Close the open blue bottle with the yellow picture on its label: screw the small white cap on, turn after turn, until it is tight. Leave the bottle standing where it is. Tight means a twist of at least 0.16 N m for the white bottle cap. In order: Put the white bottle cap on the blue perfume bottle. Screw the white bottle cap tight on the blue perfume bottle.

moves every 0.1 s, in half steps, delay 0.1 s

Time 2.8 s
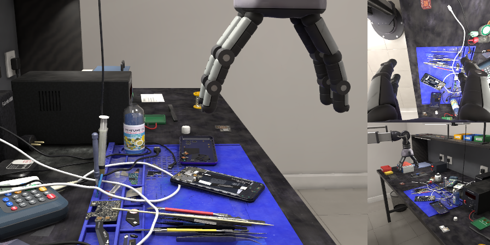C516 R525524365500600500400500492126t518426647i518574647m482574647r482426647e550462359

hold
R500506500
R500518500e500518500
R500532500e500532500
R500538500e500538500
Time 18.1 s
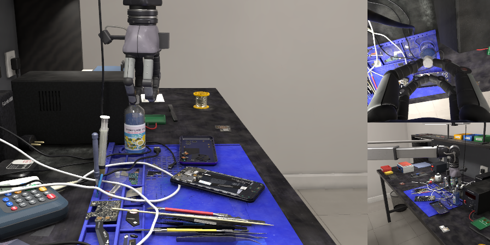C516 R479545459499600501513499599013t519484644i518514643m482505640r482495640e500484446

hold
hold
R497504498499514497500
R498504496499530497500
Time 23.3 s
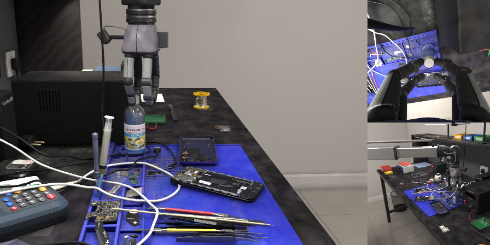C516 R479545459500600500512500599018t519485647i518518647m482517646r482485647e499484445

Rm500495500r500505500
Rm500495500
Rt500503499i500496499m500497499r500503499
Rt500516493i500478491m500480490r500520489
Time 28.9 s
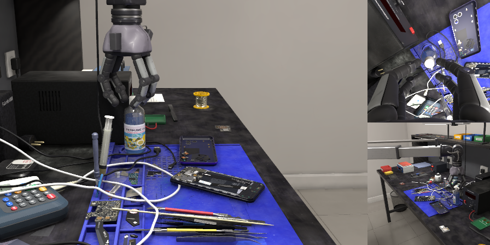C516 R472545456501600500592499461029t518478646i518523647m482522647r482478647e493484443

hold
R504500498500480500500
R506500497499456502500
R512500495499428502500
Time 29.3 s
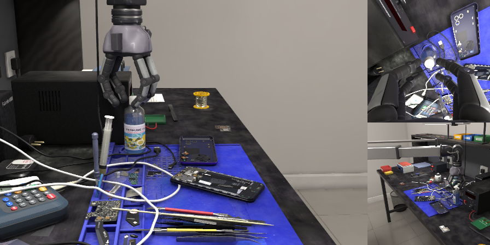C516 R472545456501600500595499470029t518478646i518523647m482522647r482478647e493484443

R515500497500408500500
R516500500502398501500
R514500503500396500500
R515500506500396500500
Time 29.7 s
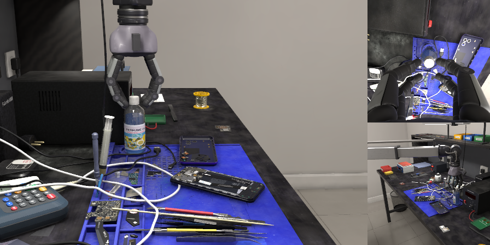C516 R475545456500600500595500533029t518478646i518523647m482522647r482478647e496484442

R514500508500394500500
R513500510500394500500
R509500512500398500500
R505502512500414500500
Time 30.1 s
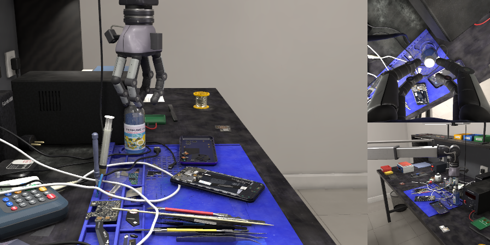C516 R478545458500600500540500592029t518478646i518523647m482522647r482478647e499484444

R502500508500438500500t500502500i500497500m500497500r500503500
R501500503500466500500t500504500i500495500m500494500r500505500
Rt500504500i500495500r500505500
R500500500500498500500t500504500i500495500m500494500r500505500
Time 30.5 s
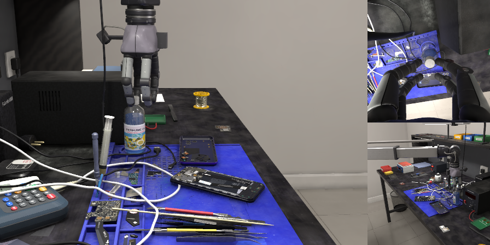C516 R478545459500600500512500599022t518481646i518519647m482518647r482482647e499484445

Rt500504500i500494500m500494500r500505500
Rt500504500i500498500m500494500r500505500
Rt500499500i500500499m500495500r500505500
Rt500505498i500490496m500492497r500508497
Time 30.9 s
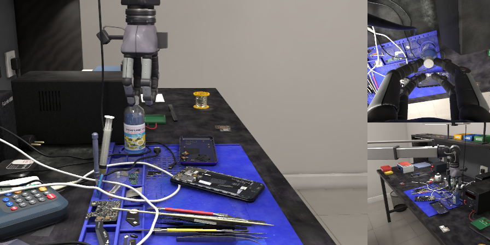C516 R478545459500600500512500599018t518484647i518518647m482512647r482487647e499484445

Rt500518492i500471487m500476487r500524488
Rt500529484i500458475m500464474r500536475
Rt500533481i500456470m500464472r500535473
Ri500457471
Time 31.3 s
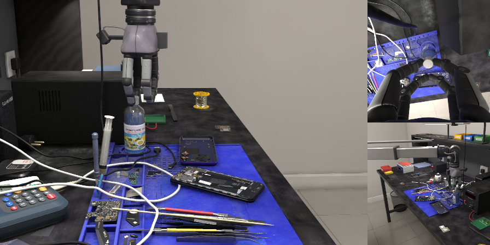C516 R478545459500600500512500599014t518485646i518514646m482504643r482495643e499484445

Rm500466474r500534475
hold
Rt500530483i500459474m500468477r500531478
Rt500524488i500466482m500475485r500524485
Rt500518492i500475488m500483491r500516491
Rt501515493i500478490m500486493r500513493
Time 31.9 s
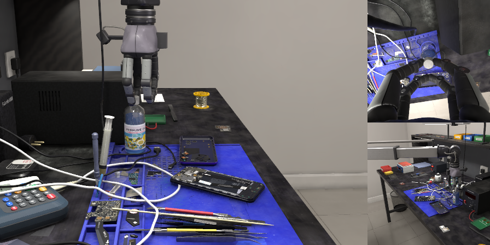C516 R478545459500600500512500599014t518485646i518515646m482504643r482495643e499484445

hold
Rr500514493
hold
hold
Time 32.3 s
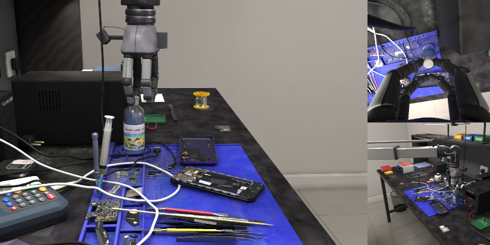C516 R478545459500600500512500599015t519484646i518515646m482505643r482494643e499484445

hold
R500502500
R500508500
R500510500
Rt499517493i500475489m500484491r500517492
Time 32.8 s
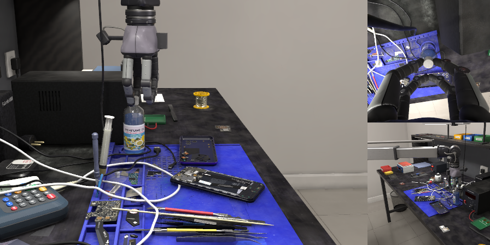C516 R478546459500600500512500599014t519485646i518515646m482505643r482494643e499485445

Rt499520492i501470486m500479488r500521489
Rt499523490i500466482m500476485r500525485
Rt500526487i500462478m500472481r500528481
Rt500528485i500458475m500468478r500531478
Rt500530483i500456471m500466474r500534475
R500504500499506497500
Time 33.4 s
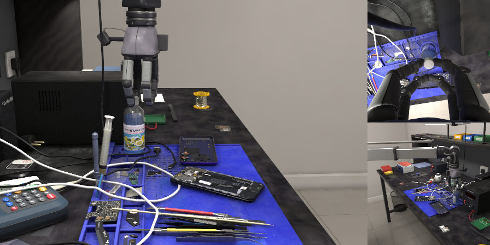C516 R478546459499600500512500599013t519486645i518515645m482504643r482495643e499485445

R501504498499518497500m500466474
R500504496499536497500t500530483r500534475
R498504492499556497500
R496504491499570497500
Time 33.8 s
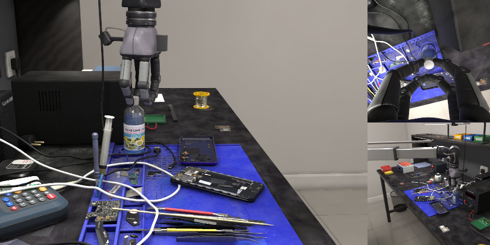C516 R478546458499600500529500596013t519486645i518515645m482504643r482495643e499485445

R496502491499576497500
R493502492498574496500
R492502493497576498500
R491504492498576499500
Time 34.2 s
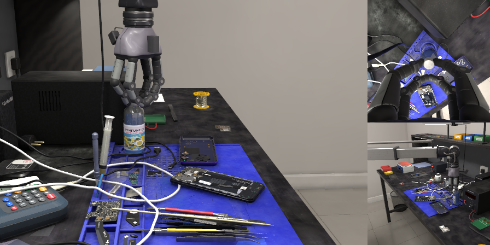C516 R476546456499600500577501564013t519486645i518515645m482504643r482495643e498485442

R491502495498576499500
R489502496498576496500
R488502498497576498500
R488502498498576499500
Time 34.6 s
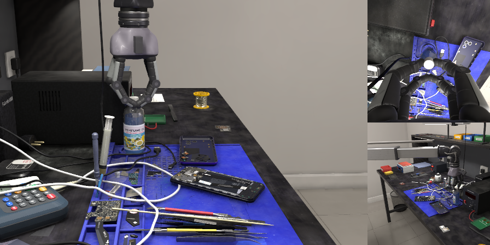C516 R474546455500600501597500524013t519486645i518515645m482504643r482495643e496485442

R489502498498578499500
R490502501498570499500t500519491i500471486m500477486r500522487
R492502502498556499500t500503499i500494499m500496499r500504499
R495502501498538499500t500499500i500501500m500501500r500499500
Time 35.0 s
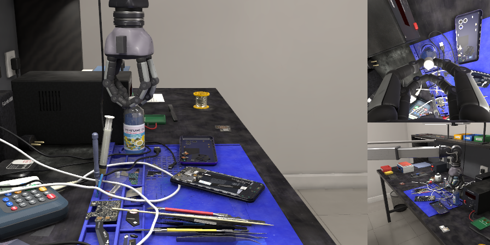C516 R472546455500600501595500470014t519485645i518515646m482505644r482494644e494485442

R496502500498522499500t500499500m500501500r500499500
Rt500499500i500502500m500501499r500499499
Rt500498500i500502500m500502500r500498500
R500500500t500494500i500505500m500509501r500491501
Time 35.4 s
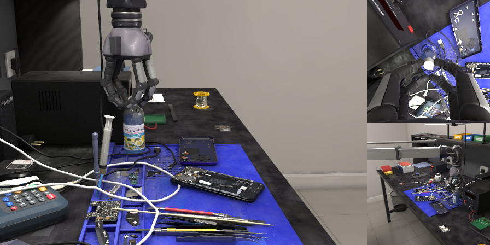C516 R472547455500600500592500461019t519482646i518518646m482507644r482492644e493485442

Rt500493501i500506501m500513502r500488502
Rt500495501i500504501m500512502r500489502
R500496500t500499501i500501501m500509502r500493502
R500492500t500501500m500505501r500496501
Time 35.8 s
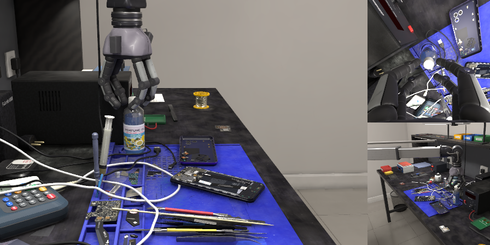C516 R472547455500600500592500461030t519476646i518523647m482519646r482481646e493485442

hold
Rr500498500
hold
hold
hold
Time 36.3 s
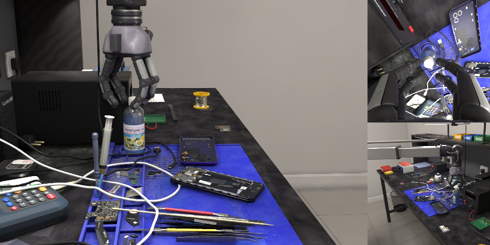C516 R472546455500600500592500461029t519477646i518522647m482522647r482478647e493484442

hold
hold
R503500499499482502500
R506500497501460503500
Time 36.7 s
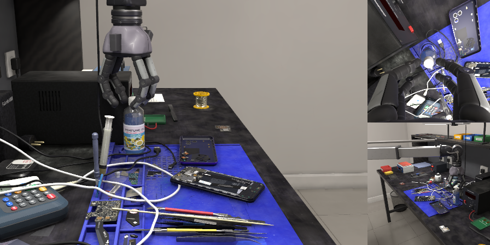C516 R472546455500600500594500465029t519477646i518522647m482522647r482477647e493484442

R511500497502436501500
R513500498500418500500
R514500499500408500500
R513500501500406500500
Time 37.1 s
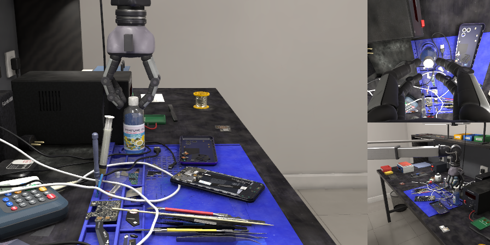C516 R474546455499600500598501517029t519477646i518522647m482522647r482477647e496484442

R512500502502408501500
R512500507500410500500
R510500506500426500500
R507500504501446498500t500502500i500496499m500497500r500503500
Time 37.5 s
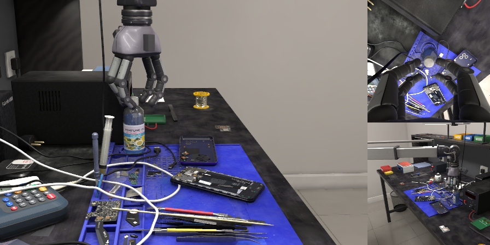C516 R477546456499600500571501571029t519477646i518522647m482522647r482477647e498484442

R503500502500470500500t500504500i500494499m500495500r500505500
R501500503500488500500t500504500i500494500
Rt500504500i500495500m500495500r500505500
Rt500504500i500495500m500495500r500505500
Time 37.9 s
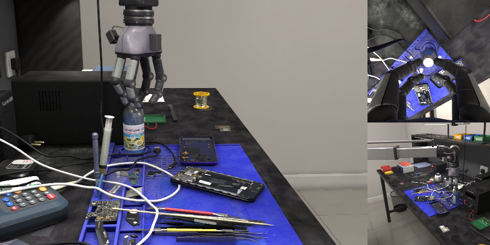C516 R477546456500600500561500580019t519482646i518517647m482517647r482482647e499484443

Rt500504500i500498500m500495500r500505500
Rt500499500i500500499m500495500r500505500
Rm500495500r500505500
Rt500506498i500489496m500492497r500508497
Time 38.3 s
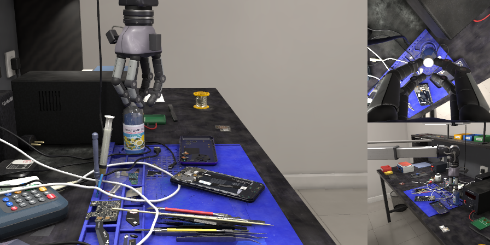C516 R477546456500600500561500579019t519482647i518517646m482512647r482488647e499484443

Rt500520492i500472487m500476487r500524487
Rt500531484i500459475m500464475r500536475
Rt500533481i500457471m500465473r500535474
Ri500457471m500466474
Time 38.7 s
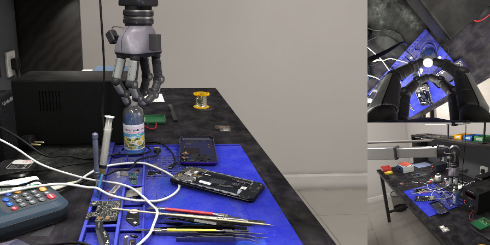C516 R477546456500600500561500579013t519485646i518514646m482505643r482495643e499484443

hold
hold
hold
hold
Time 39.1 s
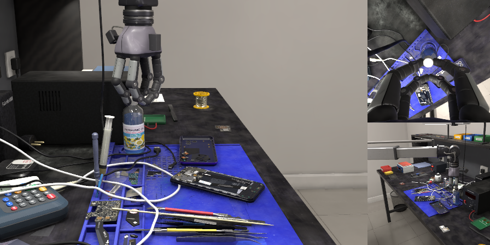C516 R477546456500600500561500579013t519485646i518514646m482505643r482495643e499484443

hold
hold
R500504500
R500510500e501510498
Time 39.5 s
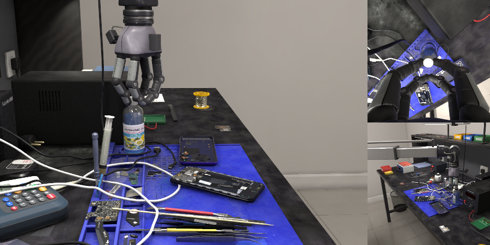C516 R477546456500600500561500579013t519485646i518514646m482505643r482495643e499484443

R500514500e501514498
R498512499
hold
hold
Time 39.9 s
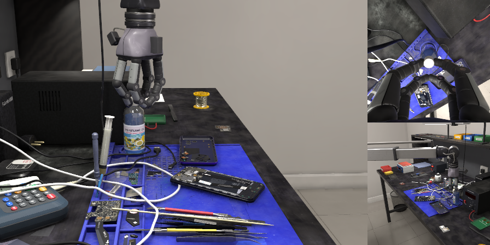C516 R477547456498600501561500579013t519487645i518515645m482505643r482495643e499486442

hold
R496508500498508496500
R495508497498518496500
R493508496497530498500
R492506498495538497500
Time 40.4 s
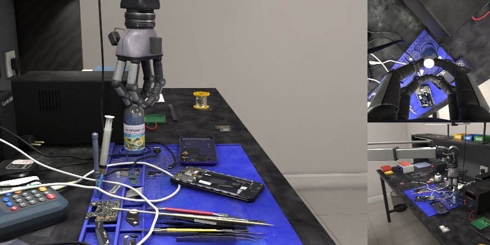C516 R477547456498600502567500574013t519487644i518516645m482505643r482495643e499486442

R492506498495542497500
R492506498496540495500
R492506498496538495500
R492506498495538497500
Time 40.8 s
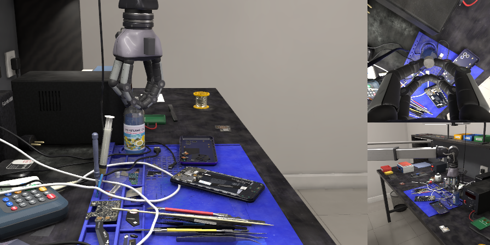C516 R476547455498600502583501556013t519486645i518515645m482505643r482495643e498486441

R492506498497540498500
R491506499497540498500
R491506499495540497500
R491506499495538497500
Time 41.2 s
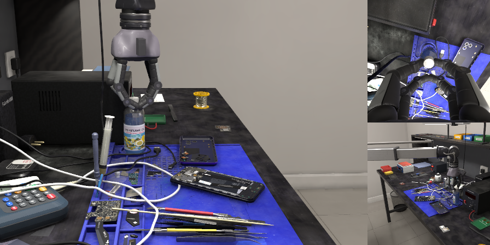C516 R475547455498600502596501528013t519486645i518515645m482505643r482495643e497486441

R491506499495538497500
R491506499496538500500
R493506500496530500500
R495506501496520500500
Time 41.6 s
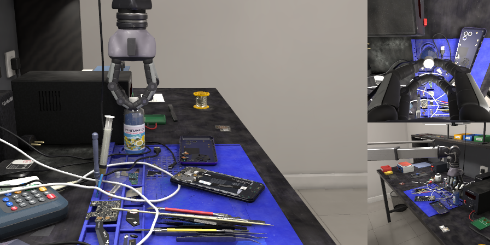C516 R474547454499600502600501506013t518486645i518515645m482505643r482495643e495486440

R496506502500496500500
hold
hold
hold
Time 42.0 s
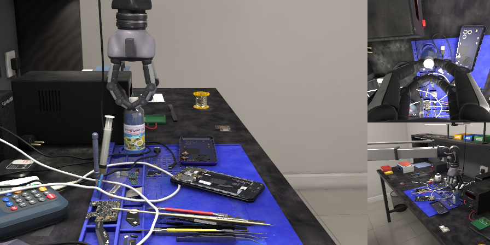C516 R474547454498600504600501504013t518486645i518515645m482505643r482495643e496486439

hold
hold
R496506502500500500500
hold
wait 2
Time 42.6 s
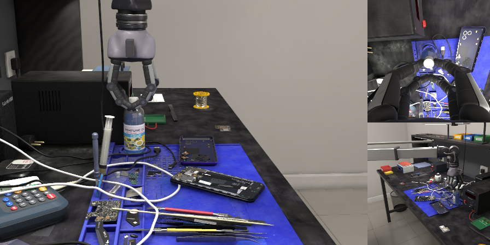C516 R474547454498600506600502504013t518486645i518515645m482505643r482495643e496486439

Rt500522489i500467483m500475484r500525484
R496504502t500507498i500489497m500493497r500507497
Rt500499500i500500501m500502500r500498500
Rt500499500i500501500m500503500r500497500
Rt500498500i500501500m500503500r500497500
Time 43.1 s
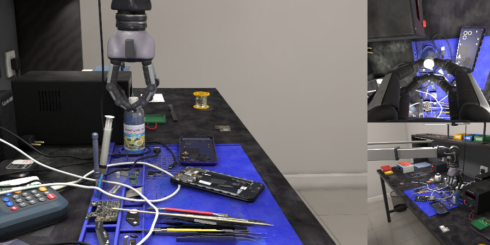C516 R473548455498600505600501504017t518484645i518518646m482507644r482493644e496486439

Rt500498500m500503500r500497500
Rt500494500i500504500m500509501r500491501
Rt500492501i500506501m500513502r500488502
Rt500494501i500506501m500512502r500488502
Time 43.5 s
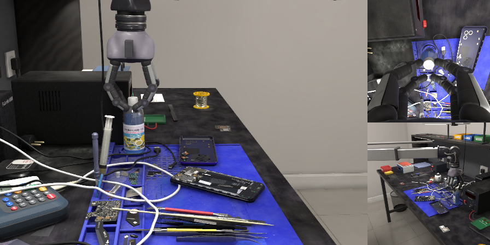C516 R473548455498600504600501504026t518479645i518521646m482515644r482485644e496486439

Rt500499501i500503501m500508502r500492502
Ri500500501
Ri500499500m500502501r500498501
hold
hold
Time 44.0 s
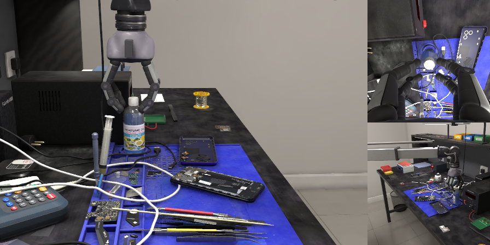C516 R473548455498600504600501504029t518478646i518523646m482523647r482477646e496486439

hold
R500490500e500490500
R500472500e500472500
R500454500e500458500
R500444500e500452500
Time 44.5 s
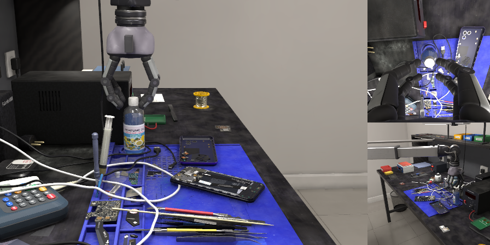C516 R473543455498600504600501504029t518478646i518523646m482523647r482477646e496482439

R500442500e500452500
R500448500e500452500
R500458500e500458500
hold
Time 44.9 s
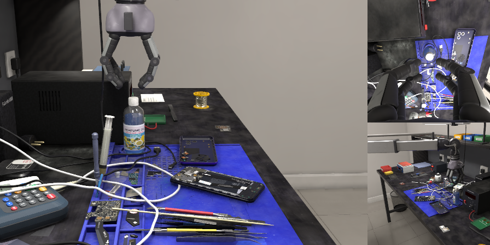C516 R473534455498600504600501504029t518478646i518523646m482523647r482477646e496474439

hold
hold
hold
hold
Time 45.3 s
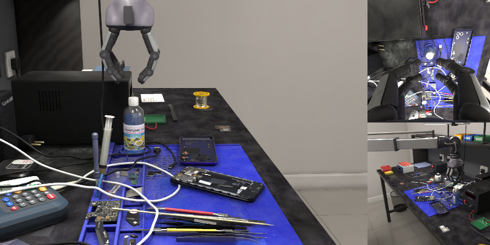C516 R473532455498600504600501504029t518478646i518523646m482523647r482477646e496471439

R519500488495500497500t501496500i500503500m500503500r500497500
R539500476490500497500t501491500i500509500m500509500r500491500
R564500461t500486500i500514500m500514500r500486500
R581500447t500488500i500513500m500513500r500487500
R590500439
